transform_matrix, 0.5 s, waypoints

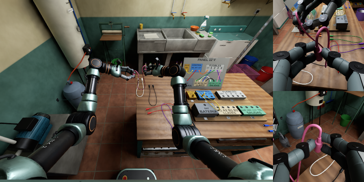R 715 -68 321, 65 63 -42, 73 -68 12, 5, tips 0 -13 145, 12 9 146, -12 11 147. L 660 24 322, 16 -90 -40, -98 -11 -13, 5, tips 0 12 145, 12 -10 146, -12 -11 147. Base. Head 0 48. Camera 134 -2 746, 67 0 -74, 0 -100 0
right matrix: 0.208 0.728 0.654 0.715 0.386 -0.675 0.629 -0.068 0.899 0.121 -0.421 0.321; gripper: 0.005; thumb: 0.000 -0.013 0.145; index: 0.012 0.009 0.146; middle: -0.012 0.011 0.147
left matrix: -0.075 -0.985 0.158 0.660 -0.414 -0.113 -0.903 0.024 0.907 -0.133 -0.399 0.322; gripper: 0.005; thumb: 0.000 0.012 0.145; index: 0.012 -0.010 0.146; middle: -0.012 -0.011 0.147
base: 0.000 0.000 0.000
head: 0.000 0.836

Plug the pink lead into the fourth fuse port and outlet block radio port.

right matrix: 0.208 0.728 0.654 0.715 0.387 -0.675 0.629 -0.066 0.899 0.122 -0.422 0.321; gripper: 0.000; thumb: 0.000 0.005 0.136; index: 0.012 -0.005 0.140; middle: -0.012 -0.004 0.140
left matrix: -0.075 -0.985 0.158 0.660 -0.413 -0.113 -0.904 0.026 0.908 -0.133 -0.399 0.321; gripper: 0.000; thumb: 0.000 -0.005 0.137; index: 0.012 0.004 0.140; middle: -0.012 0.004 0.140
base: 0.001 -0.007 0.022
